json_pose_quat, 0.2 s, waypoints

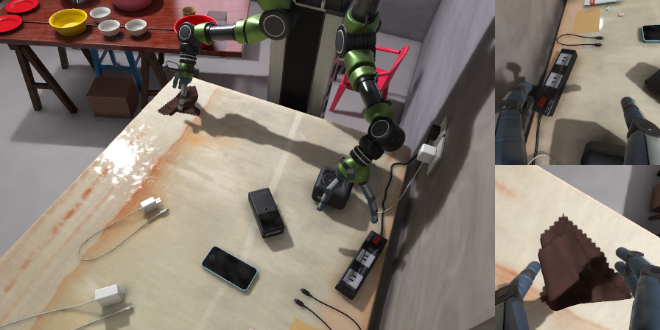R 195 -388 826, 21 -28 -94, -80 -60 0, 112, tips 0 -65 146, 12 64 146, -12 64 147. L 467 340 893, 66 21 -72, 4 -97 -24, 126, tips 0 75 145, 12 -74 147, -12 -74 147. Base. Camera 1058 303 1752, -57 -26 -78, -43 90 1
{"right": {"position": [0.195, -0.388, 0.826], "rotation": [0.079, 0.880, -0.441, 0.157], "gripper": 0.112, "thumb": [0.000, -0.065, 0.146], "index": [0.012, 0.064, 0.146], "middle": [-0.012, 0.064, 0.147]}, "left": {"position": [0.467, 0.340, 0.893], "rotation": [0.120, -0.927, 0.023, -0.354], "gripper": 0.126, "thumb": [0.000, 0.075, 0.145], "index": [0.012, -0.074, 0.147], "middle": [-0.012, -0.074, 0.147]}, "base": [0.000, 0.000, 0.000]}

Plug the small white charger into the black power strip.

{"right": {"position": [0.196, -0.388, 0.831], "gripper": 0.113, "thumb": [0.000, -0.066, 0.145], "index": [0.012, 0.065, 0.146], "middle": [-0.012, 0.065, 0.146]}, "left": {"rotation": [0.121, -0.927, 0.023, -0.354]}}
